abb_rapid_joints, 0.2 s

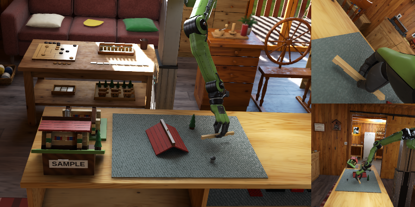R joints -49 55 67 -27 109, 64 -668 64, -13 -7 -99, 32 -95 2, 7, tips 16 36 124, 23 59 125, 6 58 125, -10 41 59. Torso joints 905. Base. Camera -437 -2124 1036, 12 87 -49, 99 -9 8
MoveAbsJ [-49.4,54.8,66.9,-26.6,108.9], vmax, fine, tool0;
g_MoveTo 7.3;
Set_thumb [15.5,35.9,124.3];
Set_index [23.5,58.7,125.2];
Set_middle [6.1,57.7,125.4];
Set_ring [-9.8,40.6,59.3];
Set_torso [905.2];
Set_base [0.0,0.0,0.0];

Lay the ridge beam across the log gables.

MoveAbsJ [-44.9,55.3,72.3,-37.4,106.7], vmax, fine, tool0;
g_MoveTo 0.0;
Set_thumb [16.4,48.2,120.2];
Set_index [22.8,53.4,123.2];
Set_middle [5.5,50.3,122.4];
Set_ring [-9.8,41.6,56.3];
